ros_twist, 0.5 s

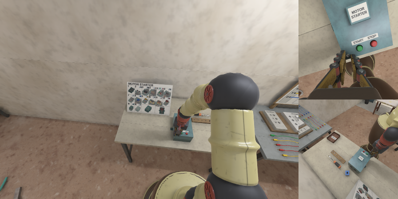R 450 -54 123, -1 0 -100, -44 -90 0, 15. Base. Camera 55 186 972, 66 -4 -75, -6 -100 0

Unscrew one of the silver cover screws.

twist: {linear: {x: 0.014, y: 0.008, z: -0.001}, angular: {x: -0.01, y: 0.00, z: -2.16}}
gripper: {position: 0.015}
cmd_vel: {linear: {x: 0.000, y: 0.000}, angular: {z: 0.000}}
